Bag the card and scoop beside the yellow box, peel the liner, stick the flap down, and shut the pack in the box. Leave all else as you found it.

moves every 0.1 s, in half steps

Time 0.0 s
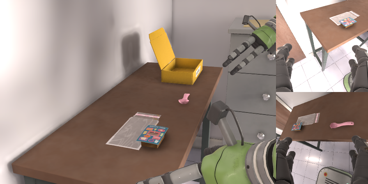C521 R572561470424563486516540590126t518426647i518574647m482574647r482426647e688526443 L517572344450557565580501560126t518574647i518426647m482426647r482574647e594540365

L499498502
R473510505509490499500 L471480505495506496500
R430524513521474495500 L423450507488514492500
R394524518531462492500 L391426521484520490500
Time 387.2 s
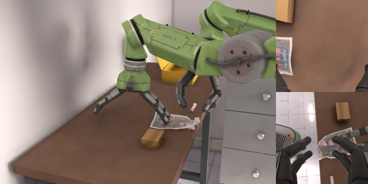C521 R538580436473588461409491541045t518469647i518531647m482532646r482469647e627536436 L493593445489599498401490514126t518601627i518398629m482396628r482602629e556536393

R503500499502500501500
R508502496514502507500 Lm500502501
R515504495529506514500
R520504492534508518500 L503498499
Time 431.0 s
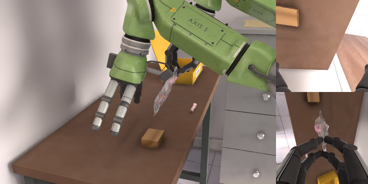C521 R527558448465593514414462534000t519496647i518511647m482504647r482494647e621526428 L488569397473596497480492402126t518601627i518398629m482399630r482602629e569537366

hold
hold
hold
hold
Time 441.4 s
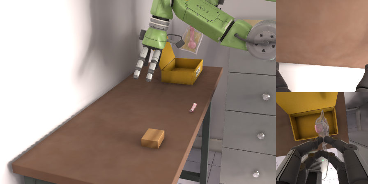C521 R566546558480597511549500587000t518496647i518511647m482504647r482494647e644514524 L505569474473596496484492402126t518601627i518398629m482399630r482602629e587538447

R495534532495508490500e465516526 Le497496501
R493534532494508492500e468514525 Le497496501
R493532525494510492500e473506522 Le497496501
R495532520494508492500
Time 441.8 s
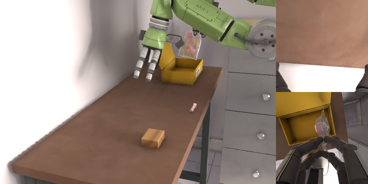C521 R564553564488599508555500583000t518496647i518511647m482504647r482494647e638517529 L505569474473596496484491402126t518601627i518398629m482399630r482602629e587537447

R495532513498506495500
R493532508499506497500
R491532501499504497500
R491530495497504497500
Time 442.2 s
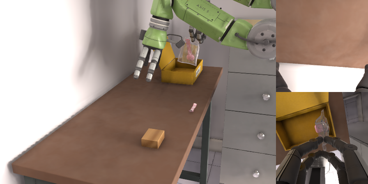C521 R563559566492599506558500581000t518496647i518511647m482504647r482494647e635518530 L505569474473596496484492402126t518601627i518398629m482399630r482602629e587537446

R490526486
R486520478
R485518471
R483516469
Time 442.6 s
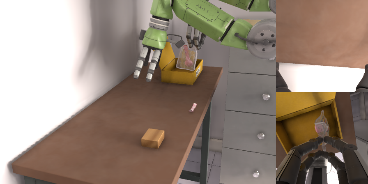C521 R559565562493600505559500581000t518496647i518511647m482504647r482494647e633520529 L505569474473596496484491402126t518601627i518398629m482399630r482602629e587537446

R483516469
R483518469
R483518471
R483520471
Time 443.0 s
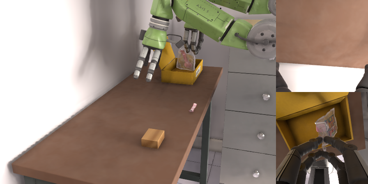C521 R556569556493600505559500581000t518496647i518511647m482504647r482494647e631521526 L505569474473596496484492402126t518601627i518398629m482399630r482602629e587537446

R483522471
R484524473
R485524476
R486526478
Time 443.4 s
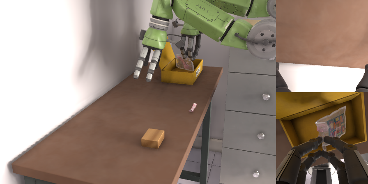C521 R551575550493600505559500581000t518496647i518511647m482504647r482494647e629523524 L505569474473596496484492402126t518601627i518398629m482399630r482602629e587537446

R488528481
R487528483
R488528485
R488528485
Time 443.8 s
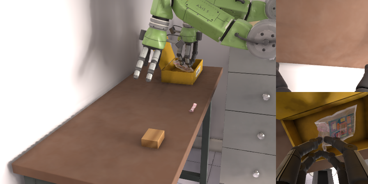C521 R548581546494600505559500581000t518496647i518511647m482504647r482494647e627525523 L505569474473596496484492402126t518601627i518398629m482399630r482602629e587537446

R492526487
R495522490
R498520493
R498520495
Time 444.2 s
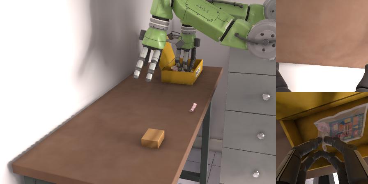C521 R546586544493600505559500581000t518496647i518511647m482504647r482494647e625526522 L505569474473596496484492402126t518601627i518398629m482399630r482602629e587537446

R498520495
R498518495
R499510497
hold
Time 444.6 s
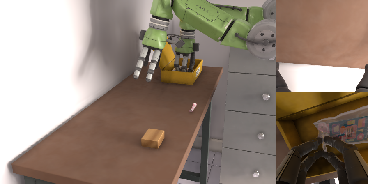C521 R545590543494600505559500581000t518496647i518511647m482504647r482494647e625528521 L505569474473596496484492402126t518601627i518398629m482399630r482602629e587537446

hold
R504500499
Ri500464479m500467478r500532479
Rt500516490i500473485m500477485r500523485
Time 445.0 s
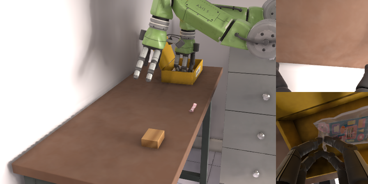C521 R545590543493600505559500581000t518496647i518511647m482504647r482494647e625528521 L505569474473596496484492402126t518601627i518398629m482399630r482602629e587537446

Rt500501497i500490495m500496495r500505495
Rt500489499i500503499m500511499r500492499
Rt500488500i500506500m500512500r500491500
Rt500489500i500509500
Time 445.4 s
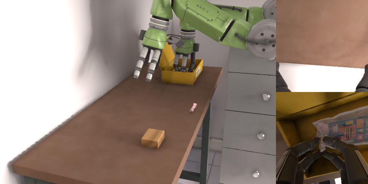C521 R545590543493600505559500581004t518490646i518510646m482508645r482491645e625528521 L505569474473596496484492402126t518601627i518398629m482399630r482602629e587537446

Rt500496501i500505501r500495501
Ri500501500
Rt500501500
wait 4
R504496501
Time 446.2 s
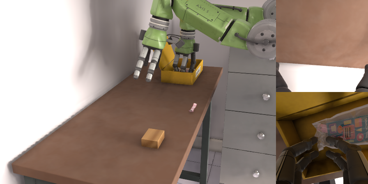C521 R545590543493600505559500581017t518484646i518516647m482516647r482484647e625528521 L505569474473596496484492402126t518601627i518398629m482399630r482602629e587537446

hold
hold
hold
R503478499501498503500t500494500i500506500m500506500r500494500
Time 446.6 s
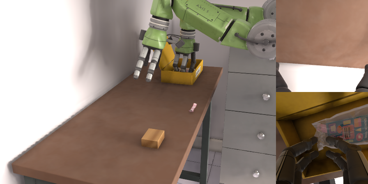C521 R545590543493600505559500581017t518483646i518516646m482516647r482484647e625528521 L505569474473596496484492402126t518601627i518398629m482399630r482602629e587537446

R503456499501496503500t500489500i500511500m500512500r500488500
R503446497t500490500i500511500
R507448498501496503500t500494500
R513446505504492508500
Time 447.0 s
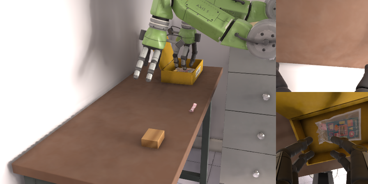C521 R545579543490599506556500583039t518473647i518527647m482527647r482473647e626524521 L505569474473596496484492402126t518601627i518398629m482399630r482602629e587537446

R521446512508488513500
R532446518512486521500
R541446523514486526500
R544444526513484528500
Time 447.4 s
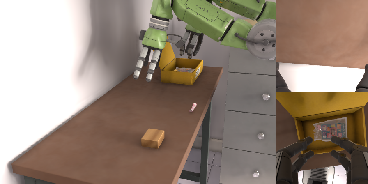C521 R551567547473596513548501588040t518472647i518528647m482528647r482472647e638529519 L505569474473596496484492402126t518601627i518398629m482399630r482602629e587537446

R542444525513482528500
R542446525514484526500
R540450525515486524500
R526468516509490516500
